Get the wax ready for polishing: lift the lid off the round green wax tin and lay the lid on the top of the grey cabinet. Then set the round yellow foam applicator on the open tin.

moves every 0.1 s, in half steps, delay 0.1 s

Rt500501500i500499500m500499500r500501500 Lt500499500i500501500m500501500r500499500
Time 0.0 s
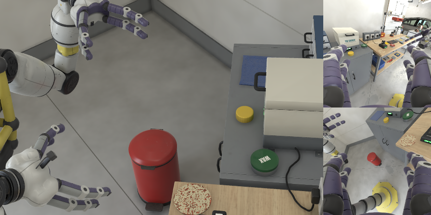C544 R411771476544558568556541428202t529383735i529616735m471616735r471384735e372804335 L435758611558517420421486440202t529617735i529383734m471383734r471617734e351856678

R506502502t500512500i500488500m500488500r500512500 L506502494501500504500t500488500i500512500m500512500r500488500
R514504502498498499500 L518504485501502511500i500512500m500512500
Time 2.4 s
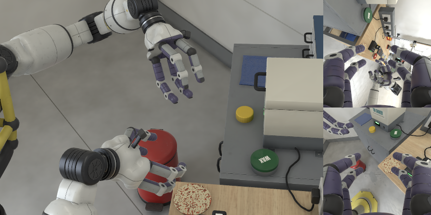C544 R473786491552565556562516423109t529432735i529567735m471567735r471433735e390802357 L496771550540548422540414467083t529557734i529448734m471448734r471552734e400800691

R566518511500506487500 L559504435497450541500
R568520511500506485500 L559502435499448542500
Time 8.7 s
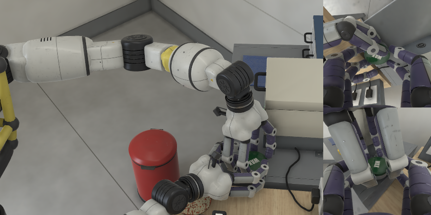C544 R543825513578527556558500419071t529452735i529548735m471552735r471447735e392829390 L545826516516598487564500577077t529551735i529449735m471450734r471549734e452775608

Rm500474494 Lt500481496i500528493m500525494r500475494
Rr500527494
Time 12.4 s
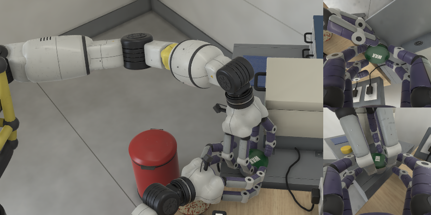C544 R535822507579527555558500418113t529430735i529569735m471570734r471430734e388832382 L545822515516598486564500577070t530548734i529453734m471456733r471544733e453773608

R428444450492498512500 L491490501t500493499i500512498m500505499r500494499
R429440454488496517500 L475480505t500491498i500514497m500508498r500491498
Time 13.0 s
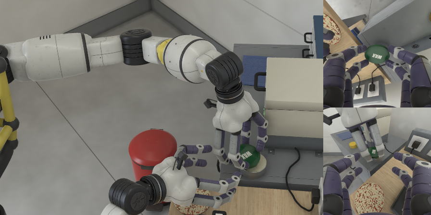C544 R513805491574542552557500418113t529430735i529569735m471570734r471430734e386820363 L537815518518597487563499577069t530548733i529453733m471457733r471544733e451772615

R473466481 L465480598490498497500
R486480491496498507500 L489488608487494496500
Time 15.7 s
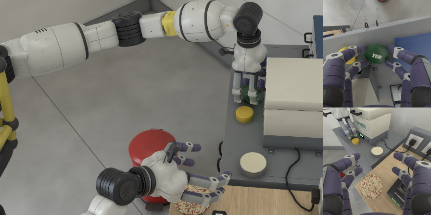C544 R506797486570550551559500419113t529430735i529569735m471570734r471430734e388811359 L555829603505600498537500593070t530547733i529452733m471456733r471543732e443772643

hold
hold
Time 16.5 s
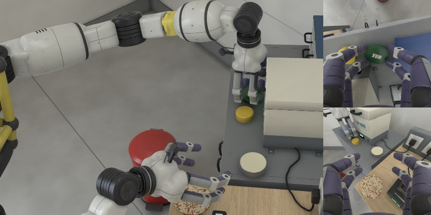C544 R506797487570550551559500419113t529430735i529569735m471570734r471430734e388811359 L555829603505600498537500593070t530548733i529452733m471456733r471543732e443772643

L503506499t500501500i500499500m500499500r500501500
Lt500502500i500497500m500497500r500503500
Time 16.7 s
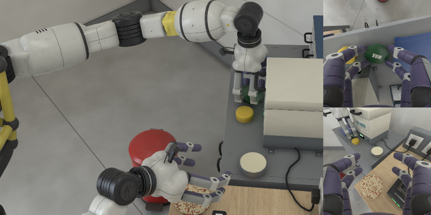C544 R506797487570550551559500419113t529430735i529569735m471570734r471430734e388811359 L556829603505600498537501593070t530548734i529452733m471456733r471544733e443772643

Lt500504500i500495500m500495500r500505500
Lt500507500i500494500m500490501r500511501
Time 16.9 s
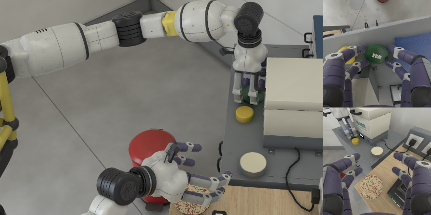C544 R506797487570550551559500419113t529430735i529569735m471570734r471430734e388811359 L556829603504600498537500593073t530549734i529450734m471455733r471544732e443772643

Lm500490501r500510501
Lt500503501i500497501m500493501r500507501
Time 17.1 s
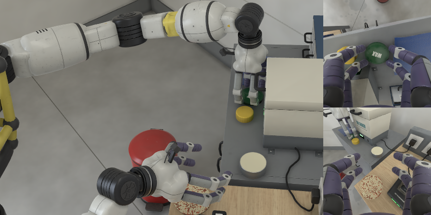C544 R506797487570550551559500419113t529430735i529569735m471570734r471430734e388811359 L556830603504600498536500593079t530552734i529447734m471451733r471548733e444772642

Lr500503501
L498494499
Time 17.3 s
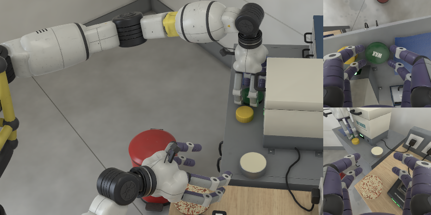C544 R506797487570550551559500419113t529430735i529569735m471570734r471430734e388811359 L556830603504600498536500593085t530556734i529445734m471445734r471554734e444772642

L494484500
L483462493499496491500
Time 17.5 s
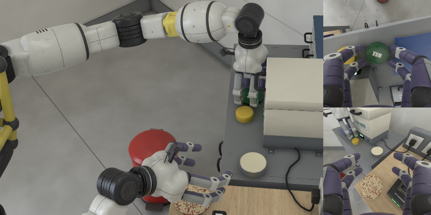C544 R506797487570550551559500419113t529430735i529569735m471570734r471430734e388811359 L556830603504600498536500593086t530555735i529444734m471445734r471555734e444772642

L471444485496488480500
L464442476492482472500
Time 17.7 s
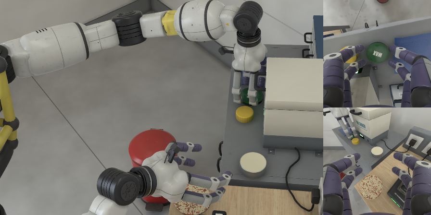C544 R506797486570550551559500419113t529430735i529569735m471570734r471430734e388811359 L554826602506600498535499594085t530555735i529444734m471445734r471556734e442771645

L462454467488480471500t500497500i500502500m500502500r500498500
L465468453488482473500t500495500i500505500m500504500r500495500
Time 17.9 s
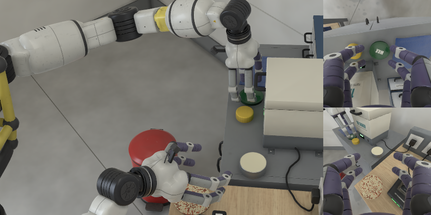C544 R506797487570550551559500419113t529430735i529569735m471570734r471430734e388811359 L551819600517598498529497596085t530555735i529444734m471445734r471556734e438773654

L463474440485484474500
L464480428487488481500t500499500i500501500m500501500r500499500
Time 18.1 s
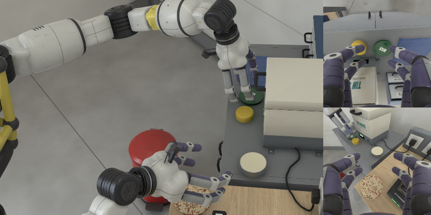C544 R506797487570550551559500419113t529430735i529569735m471570734r471430734e388811359 L548816595529596497521496598082t530553735i529446734m471446734r471554734e433775662

L469492425t500494499i500508499m500508499r500492499
L481502433t500499500i500501500m500501500r500499500
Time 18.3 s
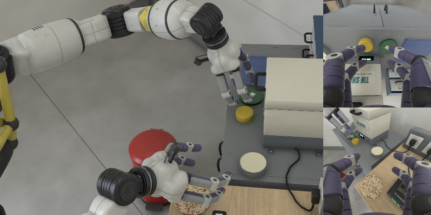C544 R506797487570550551559500419113t529430735i529569735m471570734r471430734e388811359 L545813588538593496515498599077t530551735i529448734m471448734r471552734e431777665

L490506453t500494499i500508499m500507499r500492499
L496504480t500502501i500499501m500499501r500502501
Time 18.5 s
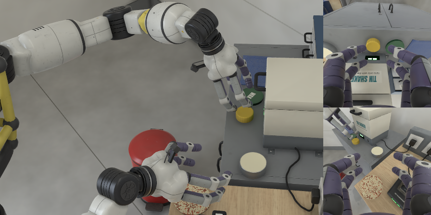C544 R506797487570550551559500419113t529430735i529569735m471570734r471430734e388811359 L543813580538592495515499599070t530548734i529452734m471452734r471548734e432778662

L498502493m500499501
hold
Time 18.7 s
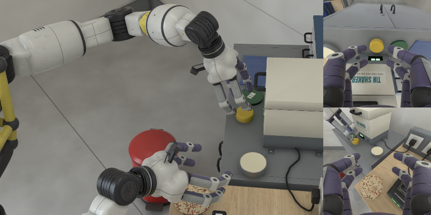C544 R506797487570550551559500419113t529430735i529569735m471570734r471430734e388811359 L542813578537593495515499599068t530547734i529453734m471453734r471546734e433778661

Lt500501500i500498500
hold
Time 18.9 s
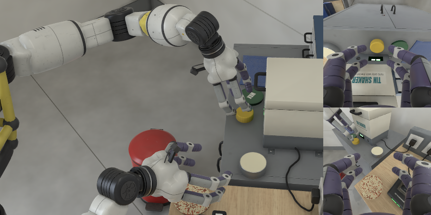C544 R506797487570550551559500419113t529430735i529569735m471570734r471430734e388811359 L542813578537593494516500599072t530549735i529452735m471451735r471549735e433778661

hold
L504504499
L507512498
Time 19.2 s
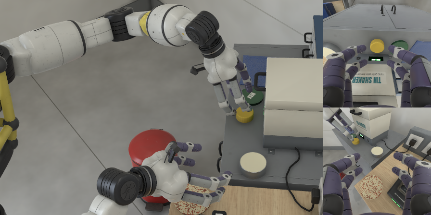C544 R506797487570550551559500419113t529430735i529569735m471570734r471430734e388811359 L542813578537593494516500599073t530549735i529450735m471451735r471549735e433778661

L518532497
L527550496
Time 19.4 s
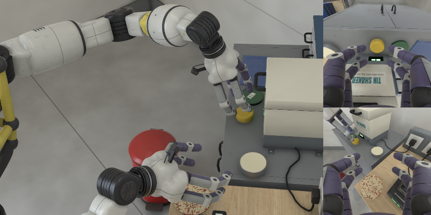C544 R506797487570550551559500419113t529430735i529569735m471570734r471430734e388811359 L543814578537593494516500599074t530549735i529450735m471451735r471549735e434778660

L527556494
L523550495
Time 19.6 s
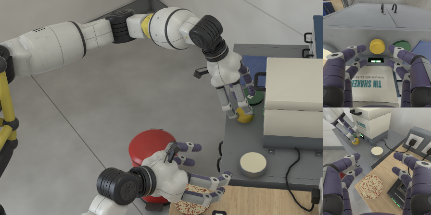C544 R506797487570550551559500419113t529430735i529569735m471570734r471430734e388811359 L546819577536593494516500599074t530549735i529450735m471451735r471549735e434780659

L516532497
L508520501
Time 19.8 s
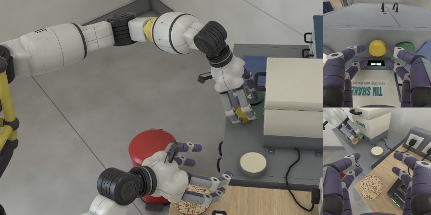C544 R506797487570550551559500419113t529430735i529569735m471570734r471430734e388811359 L548825577536593494516500599074t530549735i529450735m471451735r471549735e435782658

hold
L500502500
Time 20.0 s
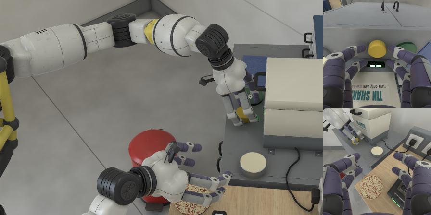C544 R506797487570550551559500419113t529430735i529569735m471570734r471430734e388811359 L549827577536593494516500599074t530549735i529450735m471451735r471549735e435783657

hold
Lt500493500i500506500m500506500r500494500
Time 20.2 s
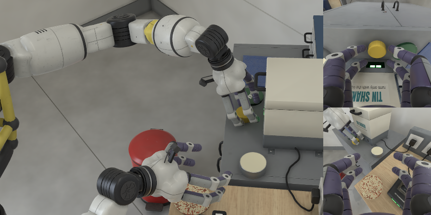C544 R506797487570550551559500419113t529430735i529569735m471570734r471430734e388811359 L549827577537593494516500599074t530549735i529450735m471451735r471549735e435783658

Lt500487500i500512500m500512500r500488500
Lt500487500i500512500m500512500r500488500
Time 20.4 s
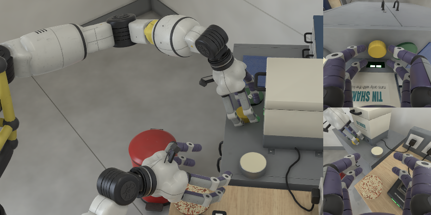C544 R506797487570550551559500419113t529430735i529569735m471570734r471430734e388811359 L549827577537593494516500599072t530548735i529451735m471451735r471549735e435783658

Lt500489500i500512500m500512500r500488500
Li500506500m500505500r500494500
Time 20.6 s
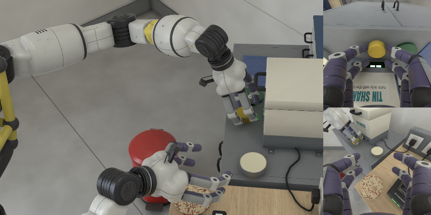C544 R506797487570550551559500419113t529430735i529569735m471570734r471430734e388811359 L549827577537593494516500599055t530539735i529459735m471460735r471540735e435783658

Li500507500m500505500r500495500
Lt500495498i500507498m500505499r500495499
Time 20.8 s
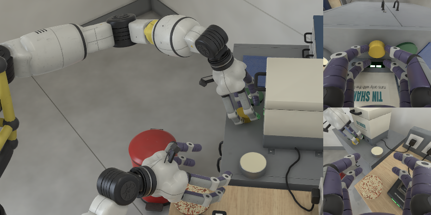C544 R506797487570550551559500419113t529430735i529569735m471570734r471430734e388811359 L549827577537593494516500599048t530535735i529462735m471465735r471535735e435783658

Lt500488496i500517495m500515496r500486496
L500500500t500483494i500524492m500521493r500479493
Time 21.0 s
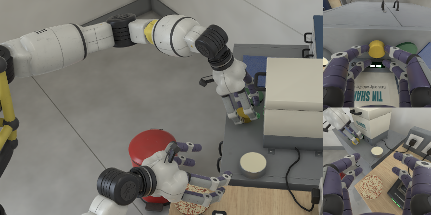C544 R506797487570550551559500419113t529430735i529569735m471570734r471430734e388811359 L549827577537593494516500599046t530534735i529463736m471467735r471533735e435783658

L496494501t500487496i500519494m500515495r500485495
L491482501t500492498i500511497m500504499r500496499
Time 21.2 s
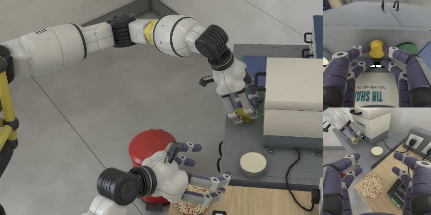C544 R506797487570550551559500419113t529430735i529569735m471570734r471430734e388811359 L549827577537593494516500599033t530529733i529470733m471478731r471522731e435783658

L480456504t500496500i500505500m500496503r500504503
L468438507t500497500i500502500m500493503r500507503
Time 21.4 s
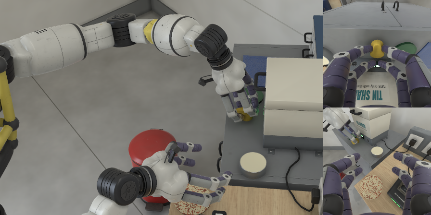C544 R506797487570550551559500419113t529430735i529569735m471570734r471430734e388811359 L548826577537593494516500599027t530526733i529474732m471485729r471515729e434783658

L468444507t500497500i500502500m500493503r500507503
L479462506
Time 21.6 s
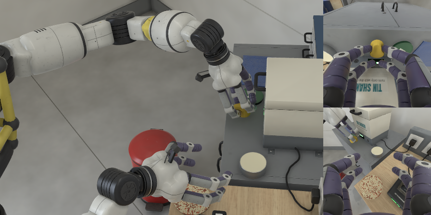C544 R506797487570550551559500419113t529430735i529569735m471570734r471430734e388811359 L545819577537593494516500599030t530527734i529471734m471481731r471519731e434781660

L491482503t500497500i500503500m500496502r500504502
Lt500498499i500503499m500497501r500503501
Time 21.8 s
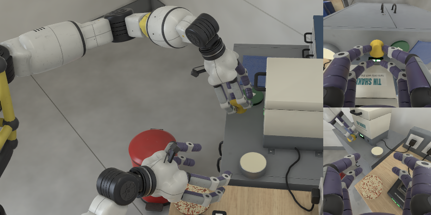C544 R506797487570550551559500419113t529430735i529569735m471570734r471430734e388811359 L543815578538592494516500599032t530528734i529470734m471477733r471523733e433779661

Li500503500m500497501r500503501
Lt500497499i500503499
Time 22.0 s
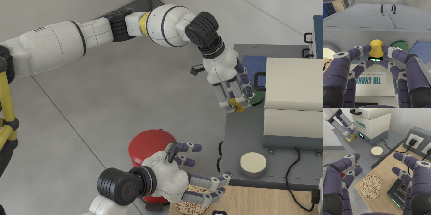C544 R506797487570550551559500419113t529430735i529569735m471570734r471430734e388811359 L542814578537593494516500599034t530529735i529469735m471476734r471524734e433779661

L501500498
L497494491
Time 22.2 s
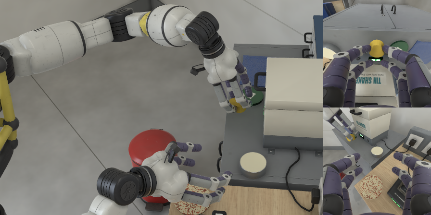C544 R506797487570550551559500419113t529430735i529569735m471570734r471430734e388811359 L542814578537593494516500599036t530529735i529468735m471474734r471526734e433779661

L495486477i500504499
L491474455t500497499m500499500
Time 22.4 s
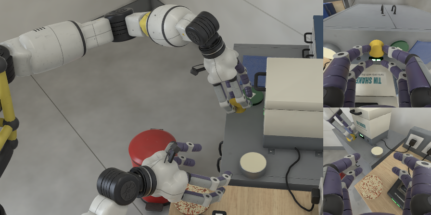C544 R506797487570550551559500419113t529430735i529569735m471570734r471430734e388811359 L542814577537593494516500599037t530529735i529467735m471474734r471526734e434778660

L489464436502500501500r500501500
L488460412
